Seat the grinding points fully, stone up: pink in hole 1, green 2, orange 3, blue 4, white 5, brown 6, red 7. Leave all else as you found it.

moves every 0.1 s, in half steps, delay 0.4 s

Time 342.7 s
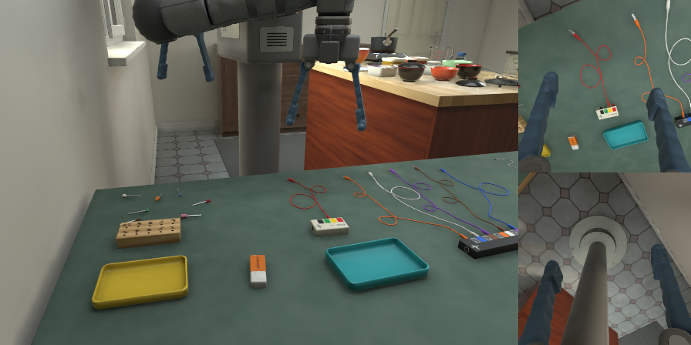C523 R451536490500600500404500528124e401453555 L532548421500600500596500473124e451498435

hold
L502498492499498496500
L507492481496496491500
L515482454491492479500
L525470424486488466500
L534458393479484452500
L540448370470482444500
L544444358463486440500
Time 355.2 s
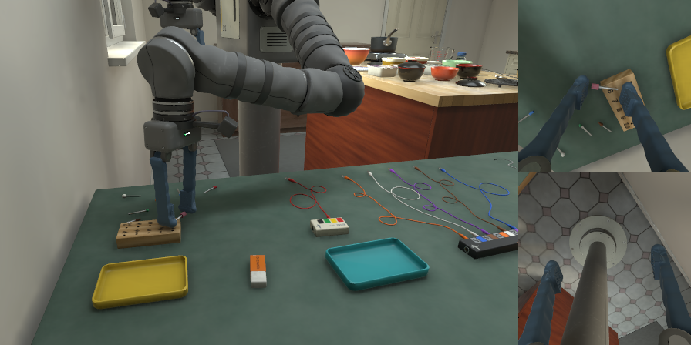C523 R451536490500600500404500528124e401453555 L463579385497600492462492408045e539532427

L500474500485524503471e514510512
L501484502470546503500e522542538
L501492504456566502500
L503496505445580497500
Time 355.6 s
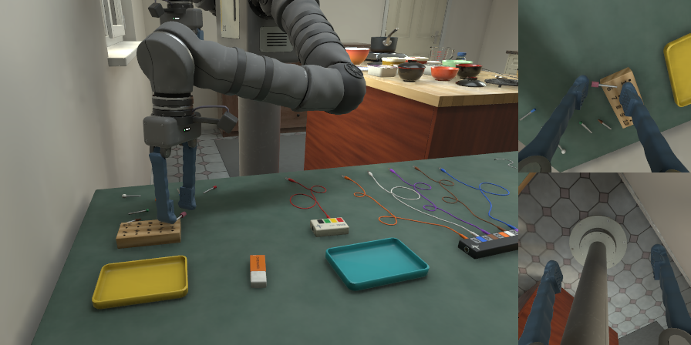C523 R451536490500600500404500528124e401453555 L463577386497600492461491408045e539531426

L503498503436586491500
L503498503430588483500
L503498503425586478500
L503496505423582471500
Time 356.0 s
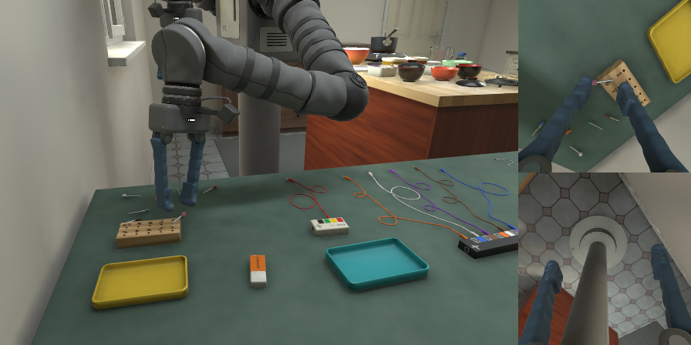C523 R451536490500600500404500528124e401453555 L463574386490597476438475425024e542535430

L503496505422576467500
L501494506421570460500
L501496506423562459500
L499504504437546464500
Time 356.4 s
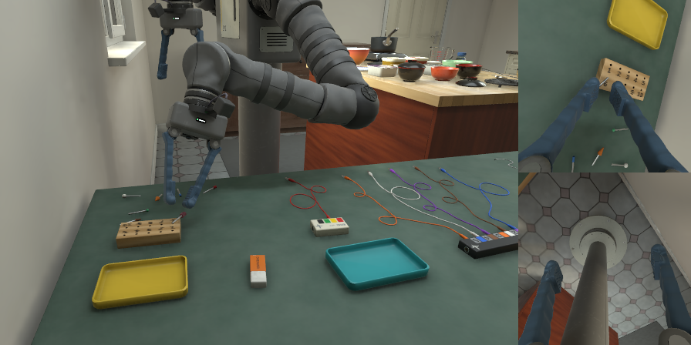C523 R451536490500600500404500528124e401453555 L464574386479583448410463477016e553543443

L499516504453532474500
L500526502473518485500
L501530502
L500522500
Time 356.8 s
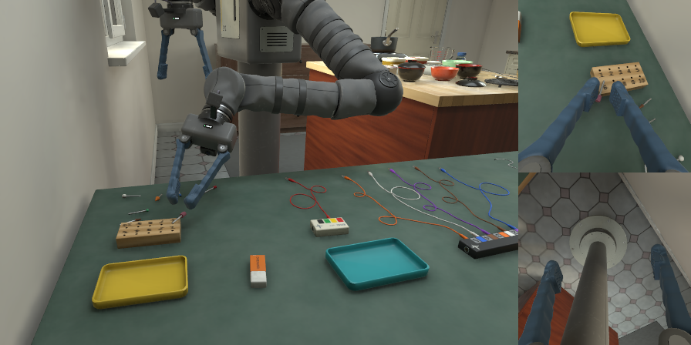C523 R451536490500600500404500528124e401453555 L464574387470560426405486527016e566536446

hold
hold
hold
hold
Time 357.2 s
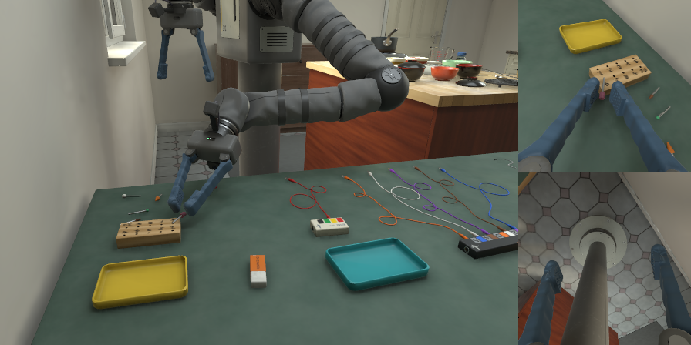C523 R451536490500600500404500528124e401453555 L464578388467550420408500538016e569533446

L500506500
L502514499
L502516499
L500514498
L500510500
hold
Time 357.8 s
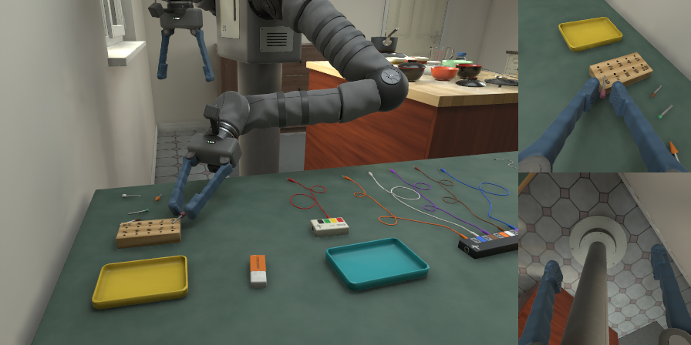C523 R451536490500600500404500528124e401453555 L464579388467550420408500538016e568534447

L500504500
hold
L500500500500500500492
L500500500
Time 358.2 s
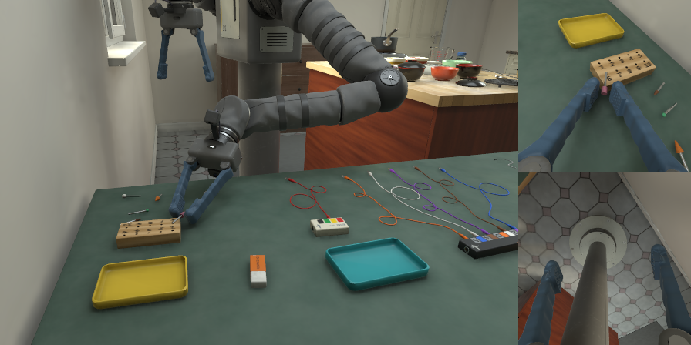C523 R451536490500600500404500528124e401453555 L465581387467550420408500538016e568534447

hold
hold
hold
hold
L500500500500500500497
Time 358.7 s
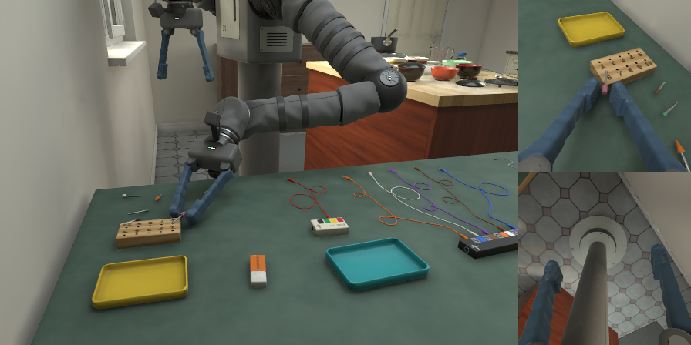C523 R451536490500600500404500528124e401453555 L465582387467550420408500538016e568535447

hold
hold
hold
L500490500
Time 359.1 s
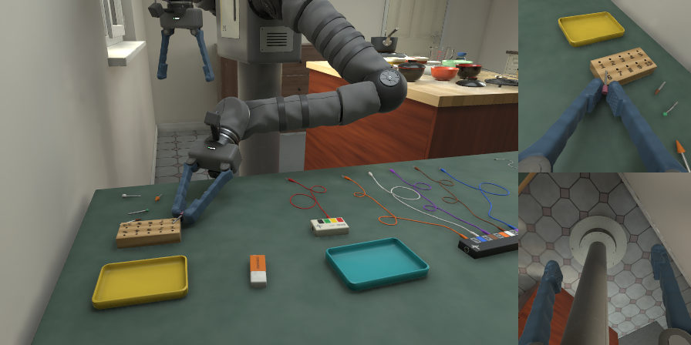C523 R451536490500600500404500528124e401453555 L465582387467550420408500538007e568535447

L500482500502500500500
L499478496513496507500
L499484494525492514500
L496488489545482525500
L495490486562474533500
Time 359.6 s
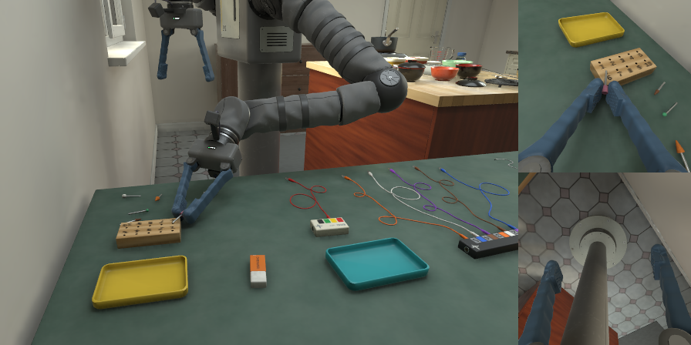C523 R451536490500600500404500528124e401453555 L465581387467550420408500538006e568534447

L492488484573464538500
L492486484579458538500
L492486484583452532500
L492486484584448528500
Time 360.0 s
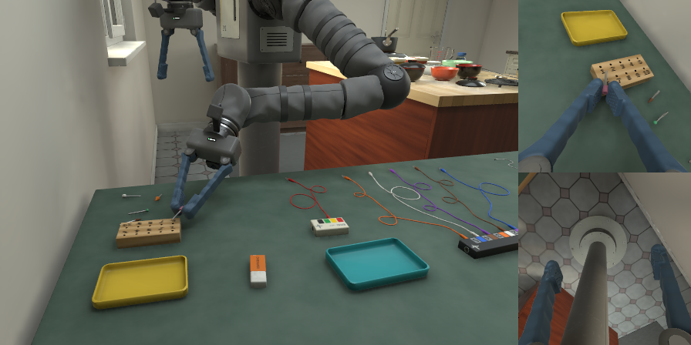C523 R451536490500600500404500528124e401453555 L464579386466560427406485531006e569532446

L490486483584446520500
L492486484583442514500
L492486484583440507500
L491486486580438501500
